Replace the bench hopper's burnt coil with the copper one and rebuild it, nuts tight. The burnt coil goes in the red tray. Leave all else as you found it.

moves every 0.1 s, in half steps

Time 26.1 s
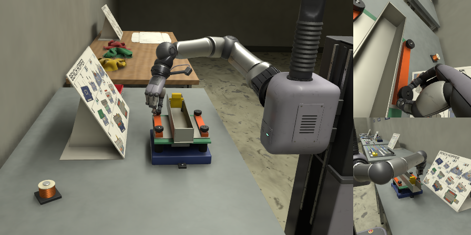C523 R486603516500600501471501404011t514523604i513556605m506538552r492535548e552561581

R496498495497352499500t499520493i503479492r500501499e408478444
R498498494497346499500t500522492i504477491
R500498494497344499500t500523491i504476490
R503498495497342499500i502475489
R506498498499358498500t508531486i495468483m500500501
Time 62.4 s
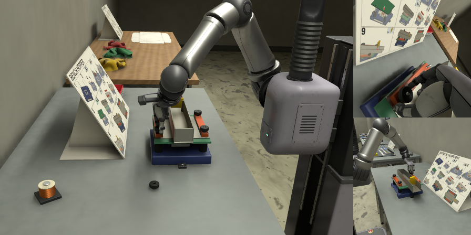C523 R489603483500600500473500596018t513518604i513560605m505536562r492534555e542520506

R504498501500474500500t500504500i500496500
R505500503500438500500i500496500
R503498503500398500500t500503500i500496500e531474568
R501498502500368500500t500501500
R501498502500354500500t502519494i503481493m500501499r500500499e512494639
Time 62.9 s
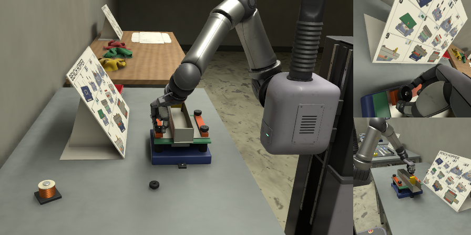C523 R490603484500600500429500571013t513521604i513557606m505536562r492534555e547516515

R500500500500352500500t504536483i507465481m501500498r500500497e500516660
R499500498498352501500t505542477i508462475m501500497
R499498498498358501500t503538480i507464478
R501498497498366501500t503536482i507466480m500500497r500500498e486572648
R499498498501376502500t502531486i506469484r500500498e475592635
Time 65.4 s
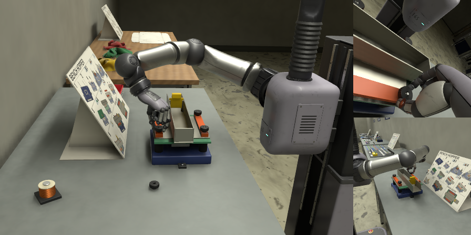C523 R489603483501600499590499457011t515523604i512555605m506538553r492536547e516559545

Rt503515495i502485495
R505500503503508501500t501507498i501493498
R503500503503520501500t500499500i500501500
R503496501503556501500t500498500i500502500
R501490502503600501500t501497500i500503500
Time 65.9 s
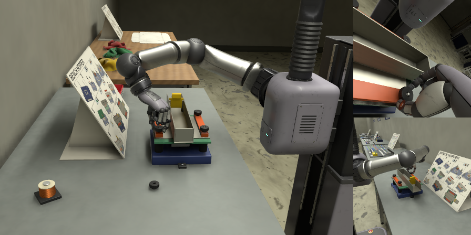C523 R489603483500600499585500447013t514521604i512557605m506538553r492536547e517558547

R496484499502634499500t501496500i500503500
R494478500500650500500t500496500i500504500m500499503r500499503e575474591
R495480497498654501500t499497500i500503500m500499506r500498505
R499486496498652501500i500503500m500498506r500498506
R503492495496644501500t498499500i501500500m499500505r500499505
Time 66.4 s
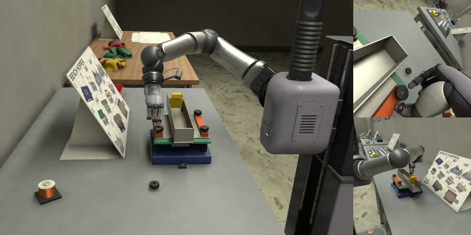C523 R488600484500600502510502401019t514517604i512562605m506537557r492534550e531552564

R503494495496632501500m499500504r500500504
R503496495496624501500i500499500
R503496495496620501500m500500502
R501498497498620501500e565368390
R502498499500626500500e554386370
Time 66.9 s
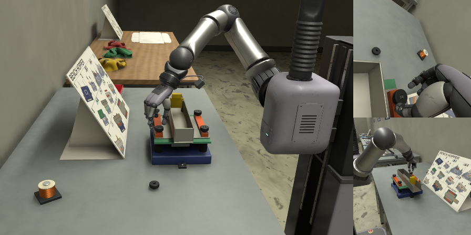C523 R488600483500600501420501440020t513517604i513562605m505536562r492534555e545528555

R500498500500636500500i500499500e518428384
R498498501499648503500e493456384
R497498499499654504500
R499500498501656504500e479480360
R505508496501656502500
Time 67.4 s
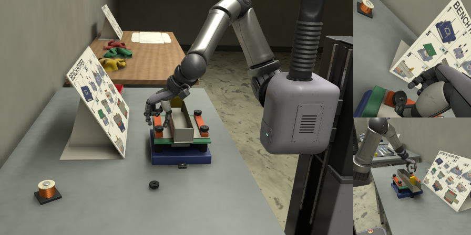C523 R488600484500600500408500538020t513517604i513562605m505536562r492534555e546517529

R509516495500656500500e463516371
R509518497500654500500e456532386
R509516497502630499500e458536417
R505508496502584499500
R503504497
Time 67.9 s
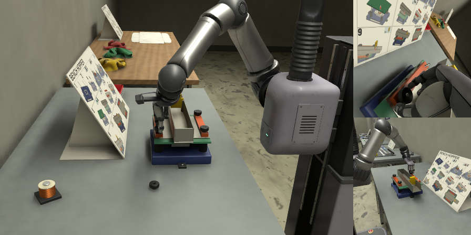C523 R489603483500600500482500598020t513517604i513562605m505536562r492534555e539521507

R502500499
hold
hold
R502498499500496500500t500503500i500497500
R502498499500494500500t500504500i500495500
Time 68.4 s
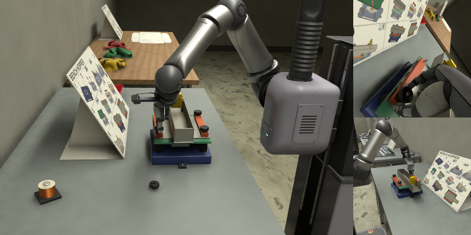C523 R489603483500600500486500599018t513518604i513561605m505536562r492534555e538522506

R502498499500488500500i500495500
R502498499500474500500t500503500i500495500
R503498501500436500500t500503500e522480535
R503498503498394501500i500499500
R503498503498362501500t500499500i500497499e538470595
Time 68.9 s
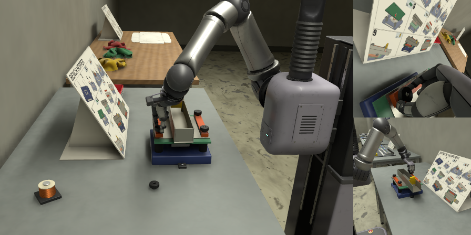C523 R489603483500600500448500585013t513521604i513557606m505536562r492534555e541519511

R503498503500350500500t501519494i503479492m500500499r500500499
R501500502500346500500t504535484i507465481m500500497r500500497e525498637
R499500498500346500500t505541477i509461475
R499498496498352501500t505538479i508464477m500500497e505542654
R500498494499358503500t504535482i507465480m500500497r500500498
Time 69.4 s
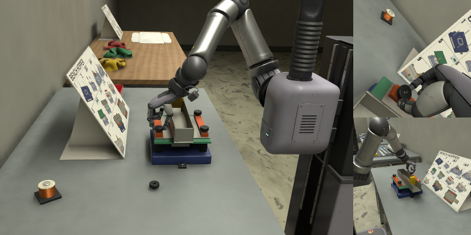C523 R489603484501600500400501493008t513525603i513554605m505536559r492534552e546519538

R500498494499368503500t503531486i506468483r500500498e481586641
R500498494499378503500t503526489i506472487m500500497r500500498
R501500496498384501500t502519493i504477491r500500498
R501500496500388500500t503512497i503484495m500500497r500500498
R501500496500386500500t502508498i502488496r500500498
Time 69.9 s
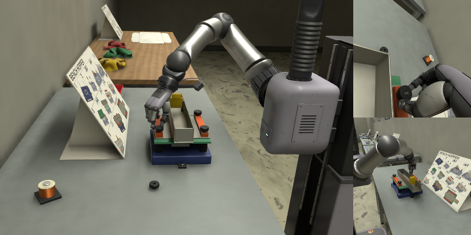C523 R489603484499600500435500424009t512524604i513555605m505537555r492534550e541538563

R501500496499382498500t502505499i501491498m500500498r500501498
R503500497499370498500i501492498m500501499
R503500497499356498500t501510498i502487497e424572468
R505500496497346499500t501516495i503481493r500501499
R505500496497342499500t501517495i504479492
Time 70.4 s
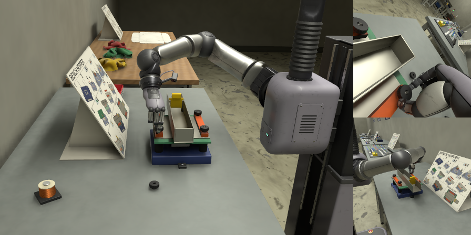C523 R488603483499600501535501406009t513524604i512556605m505537553r492535547e527555561

R508500499497342499500t501514496i504481493
R511500501499358498500t501513496i503481494e436520403
R509500503501404497500
R506500504501450497500t504514496i502482494m500500499
Rt504513496i503484494
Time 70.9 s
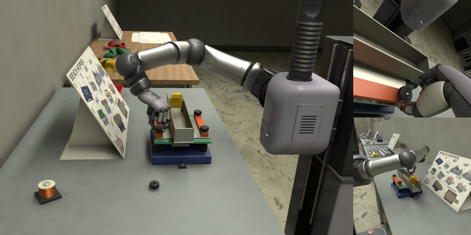C523 R489603482500600498589499454010t511523604i513555605m505537553r492536547e516559546

R504500505t504512497i502485495
hold
R503498501500500500500t505514496i503483494
hold
hold
hold
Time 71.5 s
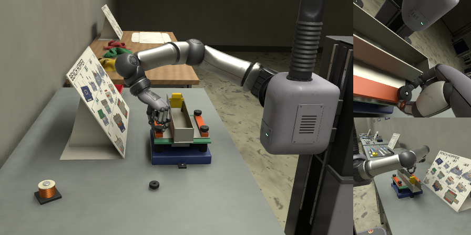C523 R489603482501600497590498456010t512523604i513554605m505537552r492536547e516559545

hold
R503500503504510501500t502507498i501492498
R504500505506528500500t499500500i500500501
R502494506506568500500t500498500i500502500
R499490504504610501500t501497500i500502500
R496482501503640501500t502496500i500503499
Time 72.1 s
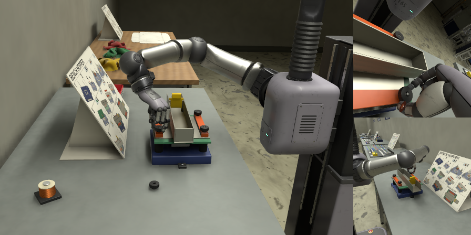C523 R489602483500600500572500431014t511521604i512558606m505537552r492536547e519557552

R494478500500652500500i500502499e578470588
R495482497500654500500i500501499e582462576
R499488496497650499500e578448552
R503494495498642501500i500501500m500499503r500499503e573430524
R504496494496630501500m500499506r500499504
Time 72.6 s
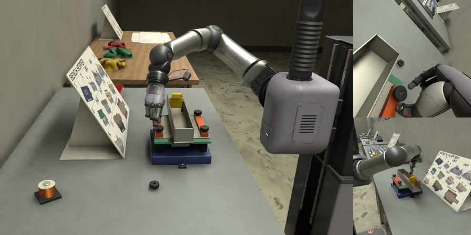C523 R488600484500600501473501404018t512518604i512560605m505537553r492535547e535548565

R503496495496622501500m500498506r500499504e565382453
R501496497498620501500m500500505r500499505
R502496499498620501500i500501500m500501504r500499505e561366385
R500498500500628500500m500501504e543396376
R500498500500640500500m500500502e505440389
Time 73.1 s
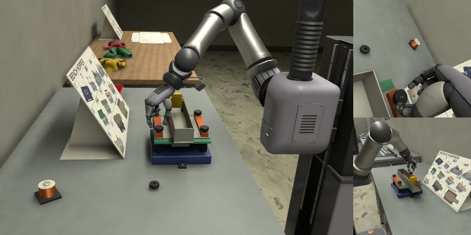C523 R489600483501600501409501460019t512518604i512562605m505537561r492534555e547523549

R497498499499650503500m500500501e484462383
R497498499499656504500
R501504497501656504500e477482356
R507510496501656502500
R509516497500656500500e462520373
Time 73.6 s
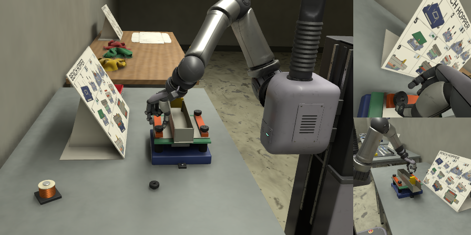C523 R488600483500600500423500563019t512518604i512562605m505536562r492534555e544517522

R509518497500654500500
R508514497502618499500
R505508496502568499500
hold
hold
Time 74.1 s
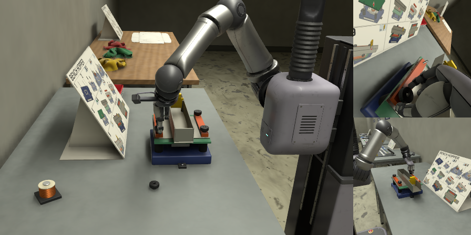C523 R489603483500600500487500599019t512518604i512562605m505536562r492534555e538522507

hold
R502500499500500500500
hold
Rt500504500i500496500
R500498500500496500500
R500498500500492500500
R502498499500486500500t500503500i500496500
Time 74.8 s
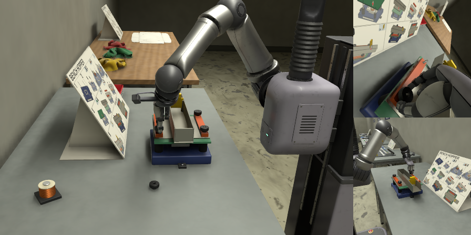C523 R489603483500600500486500599014t512521604i512559605m505536562r492534555e538522507

R504498501500468500500t500498500
R505498503500428500500i500496500
R503498503500386500500t501514496i502487496r500500499e537470568
R503498501500360500500t504535486i506469485m500500498r500500498
R500498500500348500500t508548470i510459469m500500497r500500497e532484622
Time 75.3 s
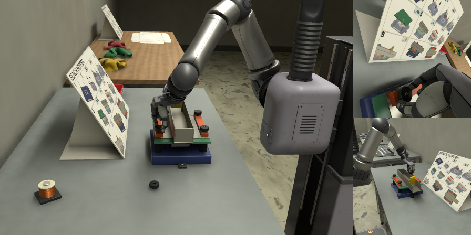C523 R490603484500600500435500576010t513522604i513554604m505536561r492534554e544517516

R498498501498346501500t507546470
R497498499498346501500t507544472i510460471m500500497r500500498
R497498497498350501500t505540477i508463477r500500498e503546655
R496498495501356502500t504535482i507465481m500500497r500500498e487574656
R496498495499368503500t504531485i507467484r500500498
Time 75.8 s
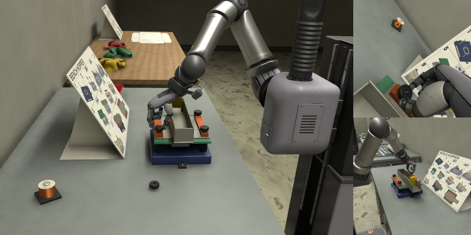C523 R489603484501600500403501477007t512526603i513555604m506536557r492534551e546523546

R499498496499380503500t504526489i505471488m500500497r500500498e470604618
R499498496499386503500t503521492i504476491r500500498
R499498496501386502500t503516495i503482494m500500498r500501498
R501500496500386500500t503511497i500487496m500501498
R503500495500378500500t505510498
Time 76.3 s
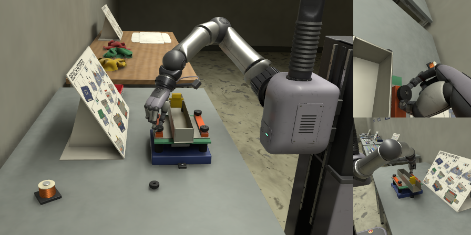C523 R488603484500600501452500412009t511524604i514555605m506537554r492534548e538544565

R501500497500364500500t504512497r500501499
R503500495498352501500t502513496i502486495
R504500494497346499500t501515495i503483494e416550431
R507500496497342499500t501517494i504480492r499501499
R508500499499342498500t501522492i504475490
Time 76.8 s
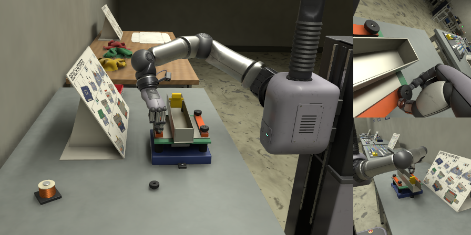C523 R488603483500600500551500414009t513524604i513556605m506537553r492536547e523557557

R509498503500370500500t502524490i505473488
R508498504500418500500t504527489i503470486
Rt509530486i502468483
Rt510529487i504471486
Rt510526489i504475489
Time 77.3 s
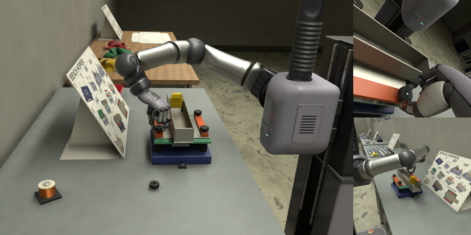C523 R489603483501600498590499456009t509524604i513554605m506537553r491536546e516558545

Rt509521492i503480492
R503498501500500500500t509517494i503484494
Rt508517494
hold
Rt506518494
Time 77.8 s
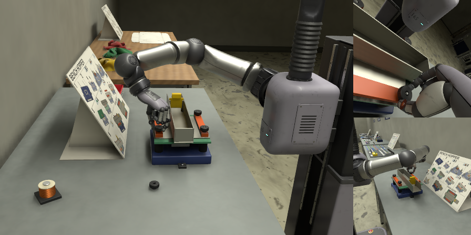C523 R489603482501600497590498457010t512523604i513555605m506537553r491536546e516559545

Rt505515496i502486496
R503498503505510503500t502506499i501494499
R504498505505522503500t500499500i500501500
R502496506505560503500t500498500i500502500
R499490504504604501500t501497500i500503500
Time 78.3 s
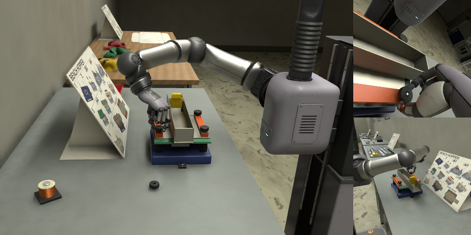C523 R489602483500600499581499441014t511521604i513558605m506537553r491536546e517558547

R496484501503636501500t501497500i500503500
R496478499503652501500i500502500e576470591
R495482497500654500500t500498500
R497488497498652501500
R501492496496642501500t500498500m500500502r500499502
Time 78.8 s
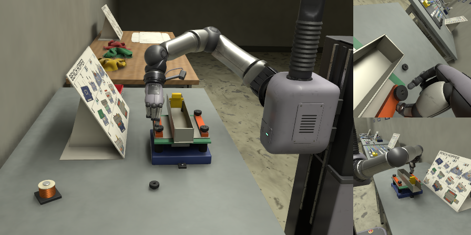C523 R488600484500600502487502401018t512518604i513560605m506537553r491536546e531551564

R503494495497632503500t501498500m500500505r500498505
R503496495497624503500t501499500i500501500m500498506r501498505
R503498497498620501500m500499506r501498505
R501498497498620501500m500500505r500500504
R502498499500626500500r500500504e572376341
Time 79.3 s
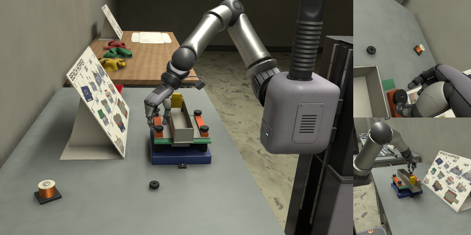C523 R488600483500600501414501448019t512517604i513561605m506536561r492534554e546526553

R500498500500638500500e541418356
R498498501501648502500e490468394
R496496499499654504500e455500414
R497502499499656504500e448508401
R504508499501656502500
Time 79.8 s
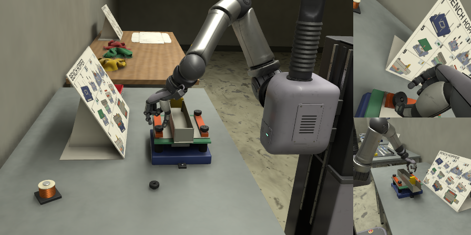C523 R488600484500600500414500550019t512517604i513561605m506537562r492534556e546517528

R509516497500656500500e457518377
R511518496502656499500e456530388
R509516497502628499500e466530410
R507508496502578499500
hold
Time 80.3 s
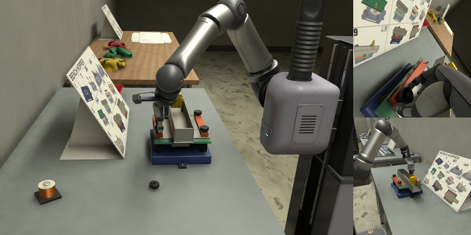C523 R489602483501600500485500599019t512517604i513561605m506537562r492534556e539521507

hold
R503500501500502500500
R500500500
Rt500504500i500496500
R500500500500496500500i500495500
R500498500500492500500t500504500i500495500
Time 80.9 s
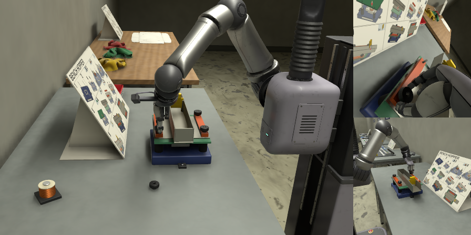C523 R489603483501600500487500599015t513520604i513559605m506537562r492534556e538522506

R502498499500486500500t500503500i500496500
R504498499500476500500t500499500i500499500
R504498501500436500500t502520494i503479493m500500499r500500499e522480535
R503498503498394501500t504537482i507463479m500500497r500500497
R503498503498364501500t506544474i509458471e538470597
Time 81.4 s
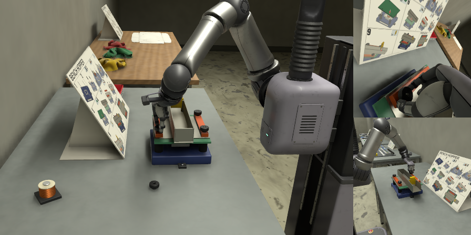C523 R489603483501600500465500594011t513522604i513555605m506537561r492534555e542519511

R501498504498350501500t505540477i508462475m500500497
R501498502500346500500t504539479i507464478m500500497r500500498e526498637
R501498502500346500500t503535483i506467482r500500498
R500498500501350502500t502529487i505471486m500500497r500500498e504542657
R500498500499354503500t501524491i504477490r500500498e490570659
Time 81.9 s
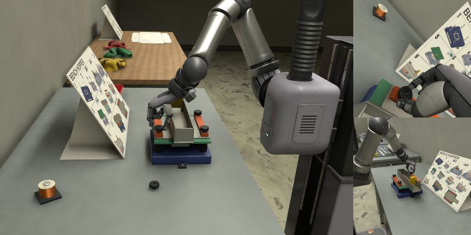C523 R489602484501600500400501503010t514523604i513554605m506537556r492534551e547519538

R500500500499364503500t499516495i502483494m500500498r500500498e480590648
R498498501498376501500t498511497i502487496m500500498r500500498
R497498499498384501500t498508498i502489497r500501498
R497498499498388501500i502488497m500501498
R497500499498386501500t499515496i503483495
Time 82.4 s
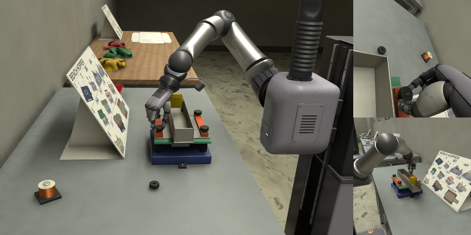C523 R489602483500600501437501423011t513523604i512556605m506537553r492535548e541538563

R498500501500382500500t500520493i504478492r500501499
R497500499499368498500t500521493i504477491
R499500498499356498500t500520493r500501499e423572464
R501500496497346497500
R501500497497344497500i503478491
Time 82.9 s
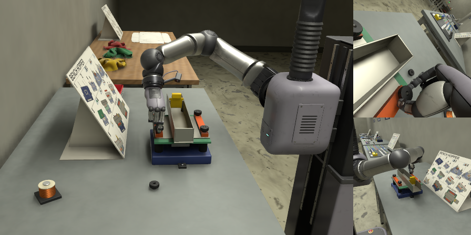C523 R489602483499600502515502401010t514524604i514556605m506538552r492536547e527555561

R504500499499344496500
R507500502499362496500
R505498503499408496500t503522492i500474489
Rt507528488i500469485
Rt509529487i501469484
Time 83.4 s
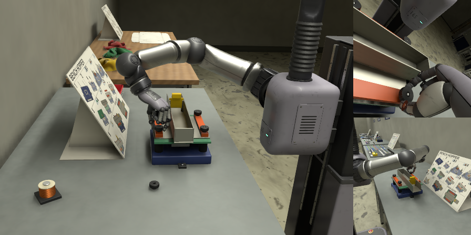C523 R489602483500600499589499455009t509524604i515555605m506538552r492536547e516558546

Rt509527489i503471487
Rt509524491i503475489
Rt507518494i502480493
R502500499503510501500t501508498i501491498
R502498499503522501500t497500500i501500500e506504517
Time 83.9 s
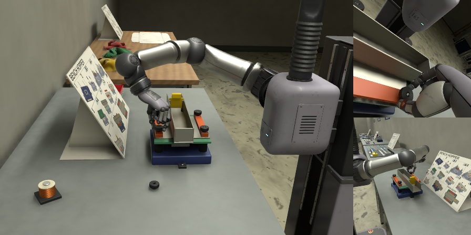C523 R489602483500600499590499456011t512523604i512556605m506538552r492536547e516558545

R500496500502560499500t497499500i502501500
R497490499500602500500t498498500i501502500
R496484499500634500500t500497500i501503500
R493478498498650501500t502494500i500504500m500499504r500499503
R495480497498652501500t502496500i499504499m500498506r500498505e581464579
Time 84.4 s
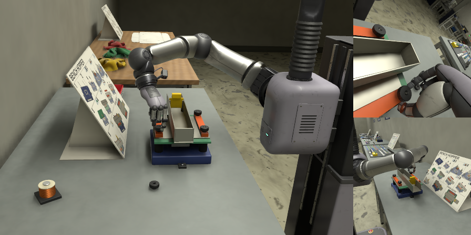C523 R488601484500600501540501409017t510520604i514561606m506538553r492536547e525555558

R499486496498652501500t503497500m500499507r500498506e580452558
R503492495496642501500i499500500m499500505r500499505
R504494494496632501500m499500504r500500504
R503496495496624501500i500498500
R501498497498620501500m500500502
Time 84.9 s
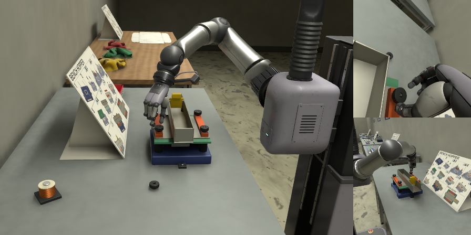C523 R488599483500600501444501417020t512517604i513562605m505536561r492534555e540540563

R501498497498620501500
R502498499498626501500e551384374
R500498500498638501500e516426383
R498498501499648503500e491456383
R497498499499654503500
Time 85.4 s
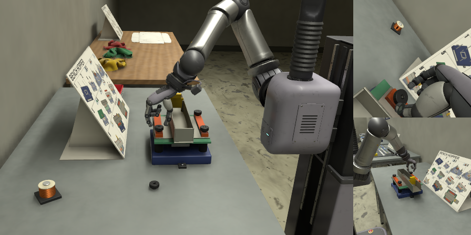C523 R488599483501600500400501497019t512517604i513561605m505536562r492534555e547519541

R499500498501656502500e478482358
R505508496503656501500
R509514495503656501500e463516369
R509518497502654499500e456532386
R509516497500626500500e459534421
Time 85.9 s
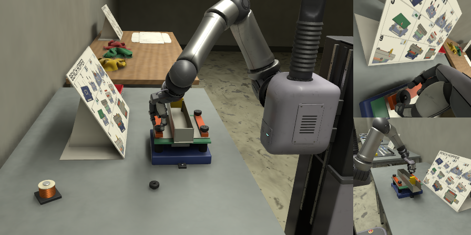C523 R488601483500600500445500583019t512517604i513561605m505536562r492534555e541519513

R505510496500578500500
hold
hold
R502498499500502500500
hold
hold
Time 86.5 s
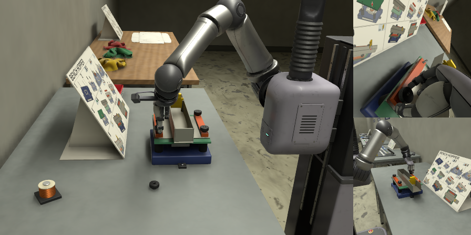C523 R489602483500600500487500599019t512517604i513561605m505536562r492534555e538522507

R500500500500498500500t500504500i499497500
R502500499500494500500i499496500
R503498501500486500500t500504500i500496500
R504498501500474500500t500504500i500495500
R505498503500436500500e522480535
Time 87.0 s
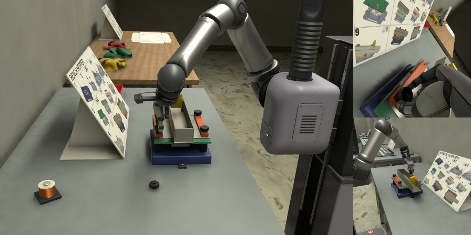C523 R489602483500600500477500597013t513521604i513557605m505536562r492534555e539521508

R503500503500394500500t500508498i501492498
R503498503500362500500t503528489i505473488m500500498r500500498e536474596
R501498504500350500500t505543476i508461475m500500497
R501498502500346500500t505543475i508462475r500500497e525500639
R500498500500346500500m500500497
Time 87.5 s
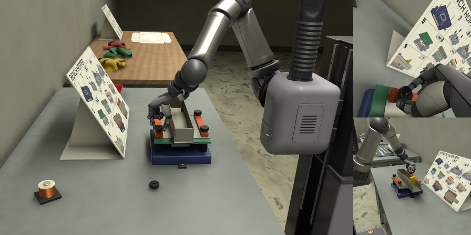C523 R489602484501600500406501535009t514523604i513554604m505536560r492534553e545517526

R500498500498350501500t503539479i507465479r500500498
R498498501499356503500t502534483i506467483m500500497r500500498e497564651
R497498499499366503500t501529487i505471487r500500498e482588643
R497498499499378503500t500524490i504476490m500500497r500500498
R497498499498386501500t500518494i503481493r500500498
